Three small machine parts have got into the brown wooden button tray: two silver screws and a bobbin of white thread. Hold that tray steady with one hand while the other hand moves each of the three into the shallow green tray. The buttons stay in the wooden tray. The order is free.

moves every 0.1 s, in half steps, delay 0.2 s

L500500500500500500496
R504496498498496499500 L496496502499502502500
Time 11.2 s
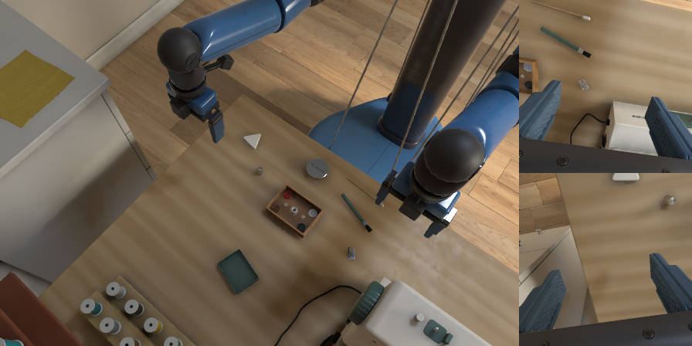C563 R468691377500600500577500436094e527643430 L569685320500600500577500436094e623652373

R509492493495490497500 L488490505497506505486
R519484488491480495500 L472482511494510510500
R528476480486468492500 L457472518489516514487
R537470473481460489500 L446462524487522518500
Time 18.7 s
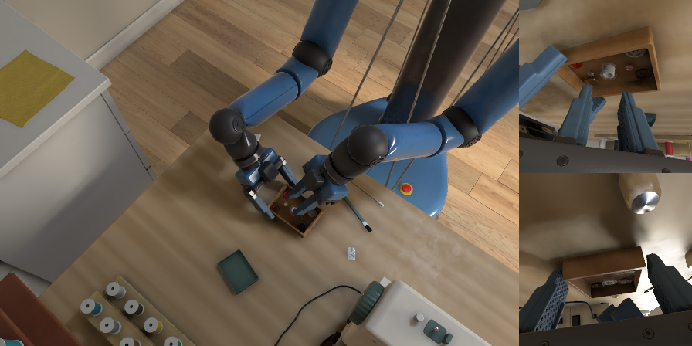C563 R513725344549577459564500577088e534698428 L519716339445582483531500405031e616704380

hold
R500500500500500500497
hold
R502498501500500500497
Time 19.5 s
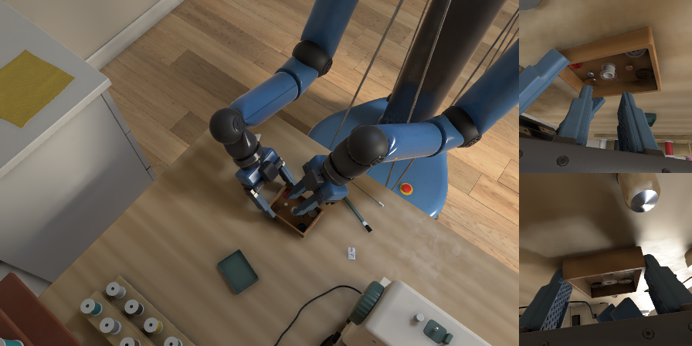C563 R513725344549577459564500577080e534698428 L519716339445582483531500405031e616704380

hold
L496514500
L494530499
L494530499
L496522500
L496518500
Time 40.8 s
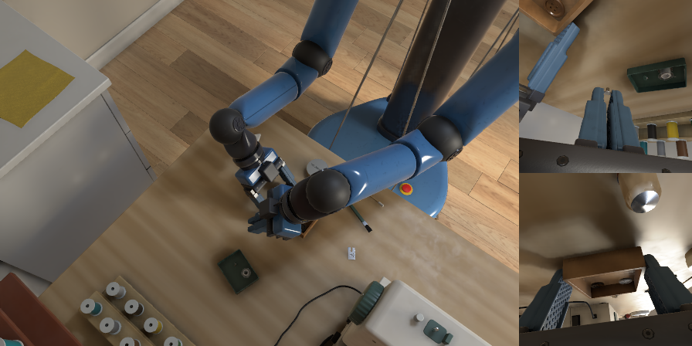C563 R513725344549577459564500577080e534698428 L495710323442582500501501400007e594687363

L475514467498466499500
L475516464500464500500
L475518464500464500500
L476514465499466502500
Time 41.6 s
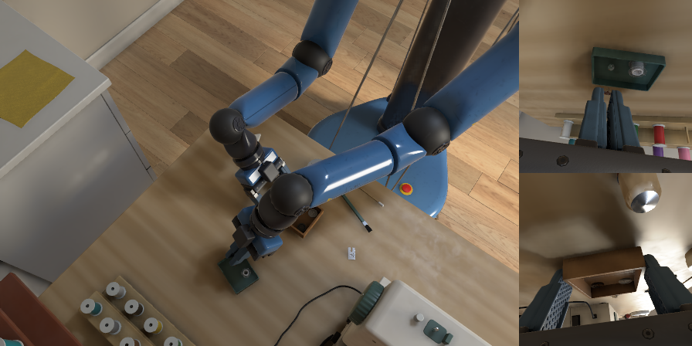C563 R513725344549577459564500577080e534698428 L484716308450582472550501414007e585679362

hold
hold
L493514496
L486528492
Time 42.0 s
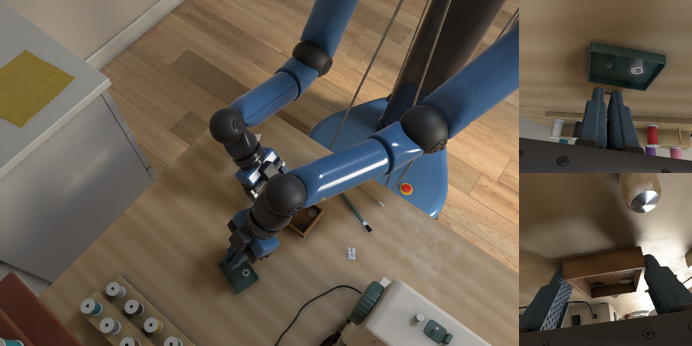C563 R513725344549577459564500577080e534698428 L483717307452582469554500416007e582676361

L488528493
L493522496
L497520498
L498516499
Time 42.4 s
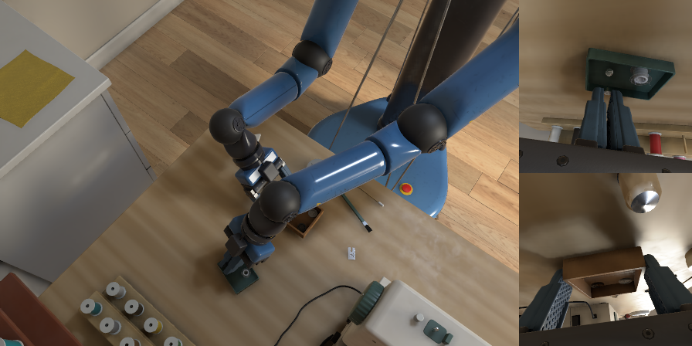C563 R513725344549577459564500577080e534698428 L481722305452582469554500416007e581673360

hold
L500502500
hold
hold
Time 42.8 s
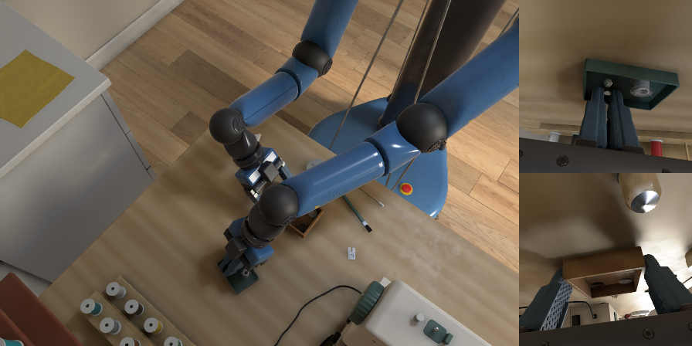C563 R513725344549577459564500577080e534698428 L481725305452582469554500416007e580672360

hold
hold
L500498500500500500505
hold
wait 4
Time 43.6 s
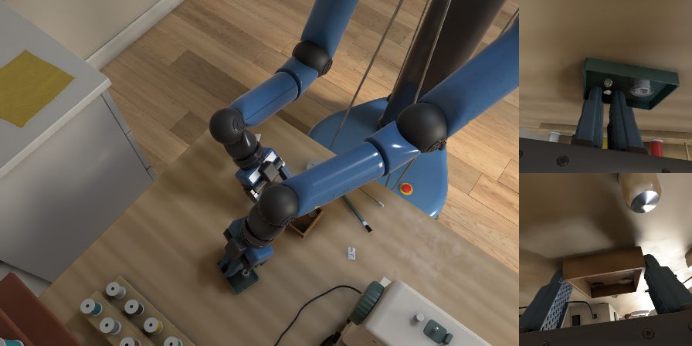C563 R513725344549577459564500577080e534698428 L480725305452582469554500416012e580672360

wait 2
R500498500500500500514 L505478503500500500503
L512454507500500500514
L514438511
R499496502 L516432512500500500526
R492484509 L518422513
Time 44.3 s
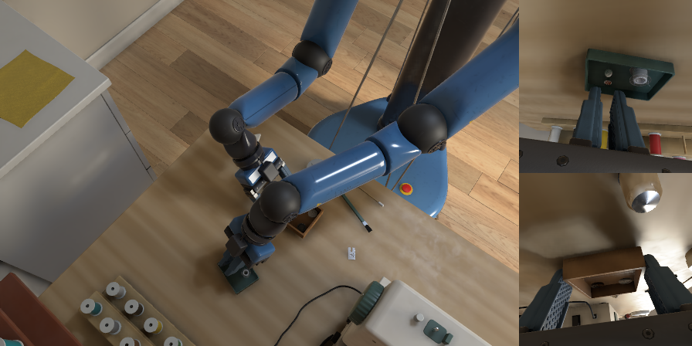C563 R513725344549577459564500577081e534698428 L482720305452582469554500416021e581674361

R485470514 L519422511500500500516
R487458511 L515434509
R496452502 L510452506
R514450488 L505474503
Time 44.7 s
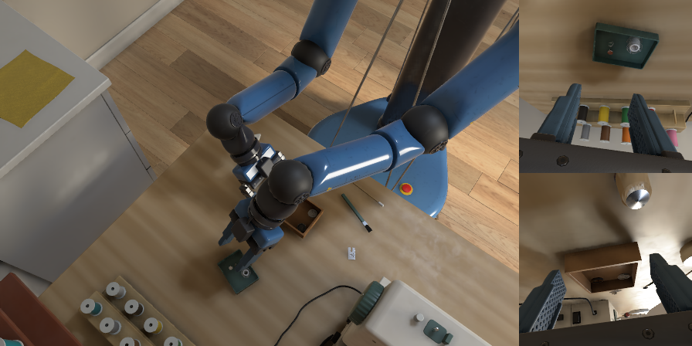C563 R511721346549577459564500577094e533698428 L486704308451582469554500416056e583677362

R528452477 L502492501
R528462477
R522472483
R512486491
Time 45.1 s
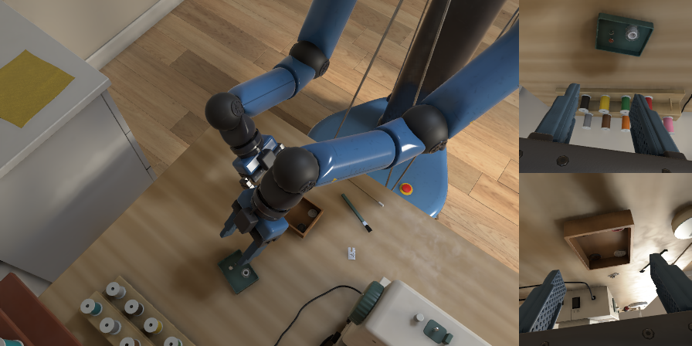C563 R513711344549577459564500577094e532696425 L487698309451582469554500416056e583677362

hold
hold
hold
hold
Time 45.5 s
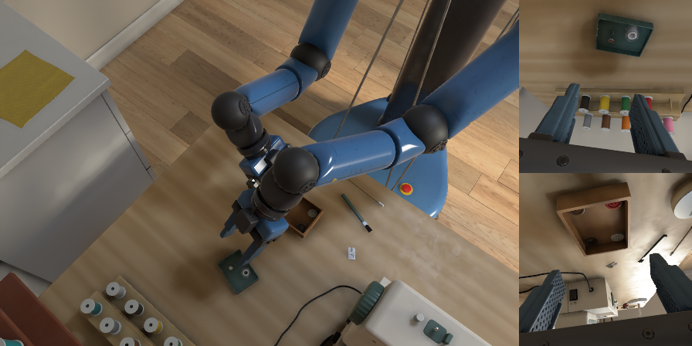C563 R516707341549577459564500577094e532695423 L487698309451582469554500416056e583677362

hold
hold
hold
hold
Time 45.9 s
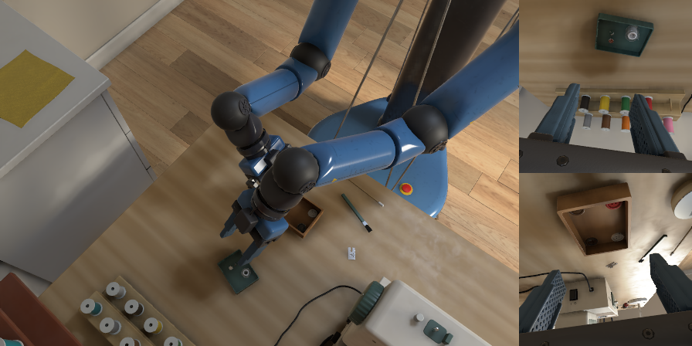C563 R516707341549577459564500577094e532695423 L487698309451582469554500416056e583677362

hold
hold
hold
hold
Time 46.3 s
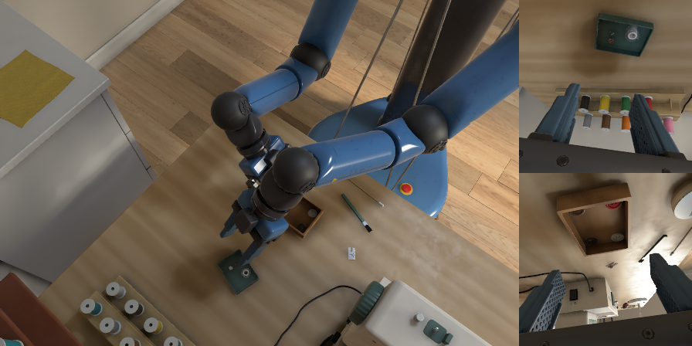C563 R516707342549577459564500577094e532695423 L487698309451582469554500416056e583677362

done
